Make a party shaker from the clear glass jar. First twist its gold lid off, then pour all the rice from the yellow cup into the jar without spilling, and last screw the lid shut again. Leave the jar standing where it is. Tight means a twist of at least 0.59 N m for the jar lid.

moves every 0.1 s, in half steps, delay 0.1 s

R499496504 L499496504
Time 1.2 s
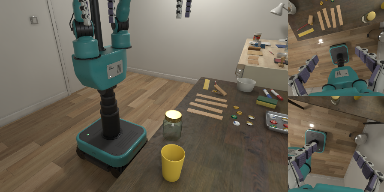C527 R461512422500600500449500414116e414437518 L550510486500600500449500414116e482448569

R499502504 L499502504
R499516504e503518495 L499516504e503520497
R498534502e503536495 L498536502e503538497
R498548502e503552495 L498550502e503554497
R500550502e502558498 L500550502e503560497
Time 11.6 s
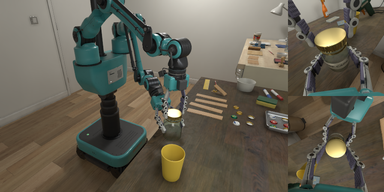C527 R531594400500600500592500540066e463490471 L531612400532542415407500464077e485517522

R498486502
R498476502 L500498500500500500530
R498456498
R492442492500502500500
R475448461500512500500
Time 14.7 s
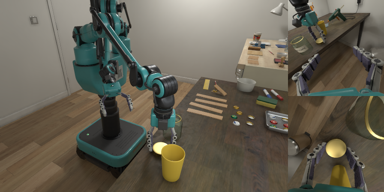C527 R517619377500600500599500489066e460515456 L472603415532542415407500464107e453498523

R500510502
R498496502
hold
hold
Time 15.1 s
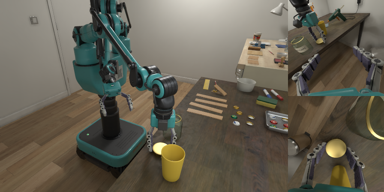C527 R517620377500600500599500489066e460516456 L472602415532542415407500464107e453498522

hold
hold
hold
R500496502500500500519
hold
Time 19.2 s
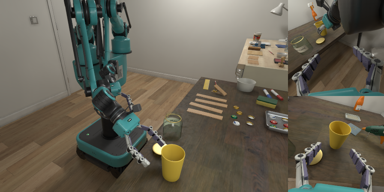C527 R510609358571554455446500416095e440502450 L472603415532542415407500464107e453498523

R572518457
R558512466
R544508476
R524502486
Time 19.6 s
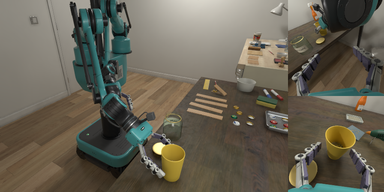C527 R521613352571555455446500416095e445511449 L472603415532543415407500464107e453498523

hold
hold
R500496502500500500467
hold
hold
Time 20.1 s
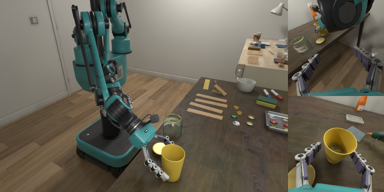C527 R523613350571554455446500416095e446513448 L472603415532542415407500464107e453498523

hold
hold
hold
hold
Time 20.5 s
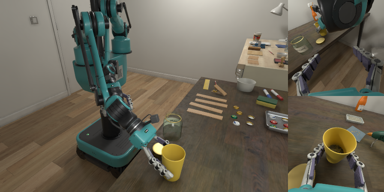C527 R523613350571555455446500416065e446513448 L472603415532542415407500464107e453498523

hold
hold
R500486502
R498472502
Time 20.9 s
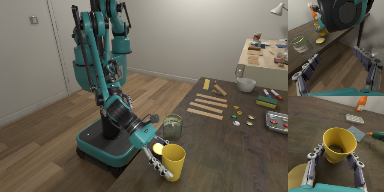C527 R523613350571555455446500416065e446513448 L472603415532542415407500464107e453498523

R498448509
R493428522500498500500
R485420553498496502500
R475426581495492507500
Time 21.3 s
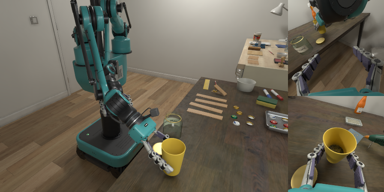C527 R523608351571555455446500416065e446508450 L472603415532542415407500464107e453498523

R471442597488490519500
R469460597479490535500
R471474589471492545500
R473480582469492552497
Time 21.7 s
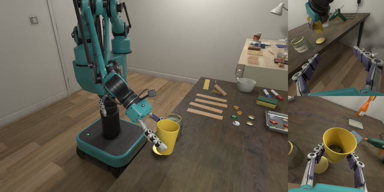C527 R518598366566560454451488414065e444492457 L472603415532542415407500464107e453498523

R474482578467492555500
R474482576467494555500
R475482571468494550500
R476482567471496543500
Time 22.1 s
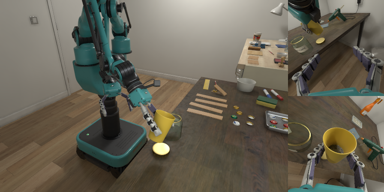C527 R514596378550568446462461416065e447481466 L472603415532542415407500464107e453498522

R481484553478496532500
R485486540486498522500
R491490525
hold
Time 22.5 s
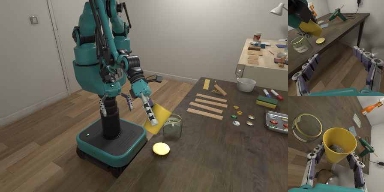C527 R511594386539569439471446421065e450476474 L472603415532542415407500464107e453498522

hold
R501496504498500500500
hold
hold
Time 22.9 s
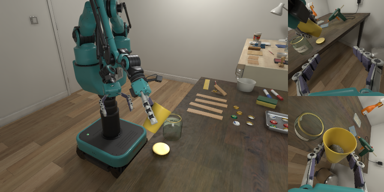C527 R511594387538569438472445421065e450475474 L472603415532543415407500464107e453498522

hold
hold
L510496506
L523498513
L553498525502500502500
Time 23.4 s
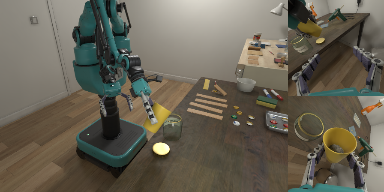C527 R511594387538569438472444422065e450476474 L472603415532543415407500464107e453498522

L580500535504500501500
L609502547507500503500
L629502555509500504500
R498494502495500507500 L643504562511500504500
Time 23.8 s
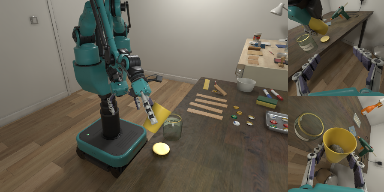C527 R511594387538569438472444422065e450476474 L483603420532544416407500464107e459496523

R501492504491500514500 L650504565513500505500
R503488505481500527500 L652504566513500505500
R504484507473500537500 L652502566513500505500
R508482508469500546500 L652502566513500503500
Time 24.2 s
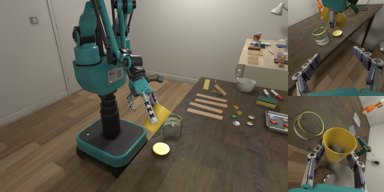C527 R511594387534568435476440424065e451475476 L506605429530551419406500465107e474493527

R510478510466500549500 L650502567511500504500
R513476511466500549500 L650504567509500502500
R515474511466500549500 L652502564
R515474513466500549500 L652502564
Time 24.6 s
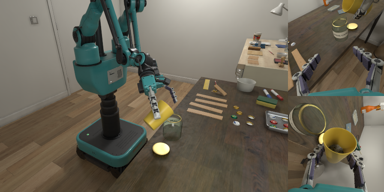C527 R513591388517563424494424436065e458477480 L530606439529557423406500465107e489491534

R515474513467500546500 L652502564
R515476513471500543500 L652504566
R513480513474500539500 L650502565
R511484512476500532500 L636502559
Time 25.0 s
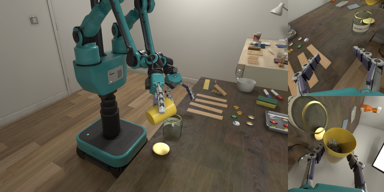C527 R515588389504553415512415448065e465481483 L551606448529557423406500465107e502493541

R510486510479500527500 L619500553
R508488508484500522500 L589500541
R508488506486502520500 L562498529
R506488507489502517500 L535498517
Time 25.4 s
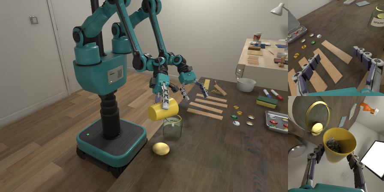C527 R517586391495540409529413460065e470486484 L574607457528557423406500465107e512496548

R506490507489500515500
R503490505491500514500
R503492505491500514500
R505492505491500514500
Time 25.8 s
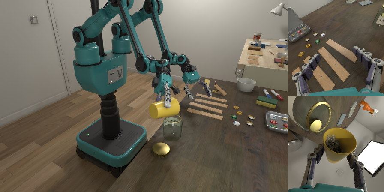C527 R518585392491534407537414465065e473489485 L578608459529557423406500465107e514497549

R506492507491500514500
R506492507490500512500
R506492507490500512500
R506492507490500512500
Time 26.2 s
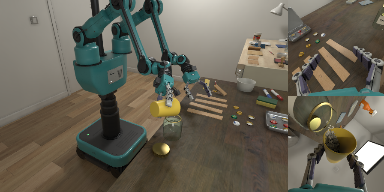C527 R519585392489530405543415468065e475491485 L579608459529557423406500465107e514497549

R506492507491500514500
R506492507489500515500
R506492507489500515500
R506492507490500512500
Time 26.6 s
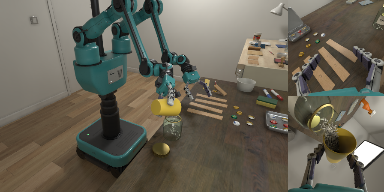C527 R520584393487523404549417473065e477494486 L578608459529557423406500465107e514497549

R506490507490500512500
R506490507490500512500
R505490505491500514500
R505492505491500514500
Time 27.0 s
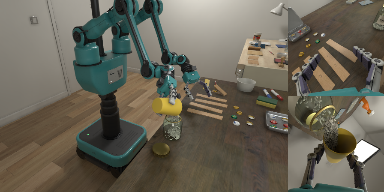C527 R521583394486517403555420478065e479497486 L578608459529557423406500465107e514497549

R505492505491500514500
R506492507491500514500
R508492508489500515500
R508492508487500515500
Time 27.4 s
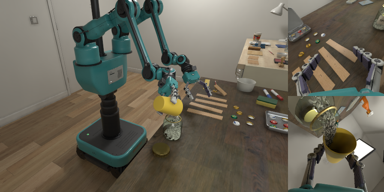C527 R522583394485511402562424481065e481500486 L578608459529557423406500465107e514497549

R508490508487500517500
R508492508487500517500
R508492508489500517500
hold
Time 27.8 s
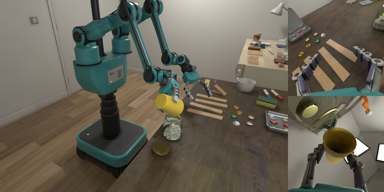C527 R524582395484504401568428486065e482504486 L579608459529557423406500465107e514497549

R503494503
hold
R498496502498500500500
R498496502
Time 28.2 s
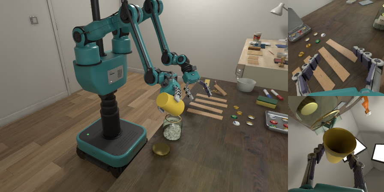C527 R525582396484500401572431488065e483506487 L579608459529557423406500465107e514497549

hold
hold
R493490497503500495500
R488484492508500488500
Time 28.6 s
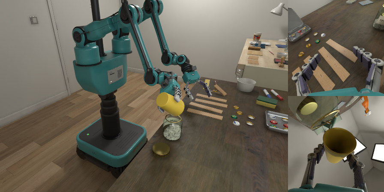C527 R525582396484499401572431489065e484506487 L578608459529557423406500465107e514497549

R480476482517500476500
R473472469526500461500
R475478454539500444500
R479490441546502430500
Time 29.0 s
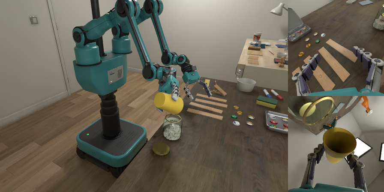C527 R522579392484511402562424482065e480499486 L579608459529557423406500465107e514497549

R489502435552504421500
R496512435555504416500
R502518438554504414500
R503520442554504412500
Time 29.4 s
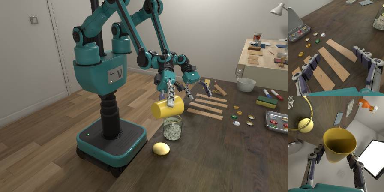C527 R520579383492539408531413461065e469485483 L578608459529557423406500465107e514497549

R506522445554504412500
R507524447554504410500
R507528447554504410500
R507528447552504410500
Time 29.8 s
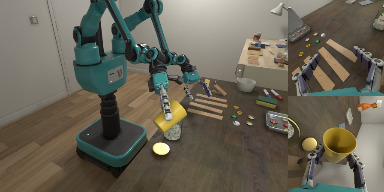C527 R521585373518565426485427433065e458479477 L578608459529557423406500465107e514497549

R506532445552506410500
R508534443549506409500
R506542437549506409500
R507552433546504412500
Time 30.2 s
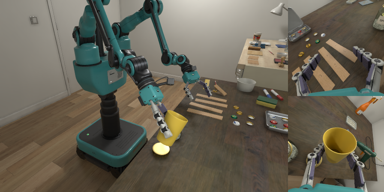C527 R523591364548567444455464418065e450483467 L578608459529557423406500465107e514497549

R505570429536504432500
R503586432522502454500
R501588451
R500580471
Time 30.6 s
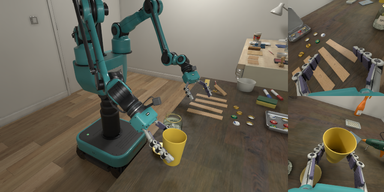C527 R523600354568557454446496416065e446500453 L578608459529557423406500465107e514497549

R498560490
R498540498
R498522502
hold
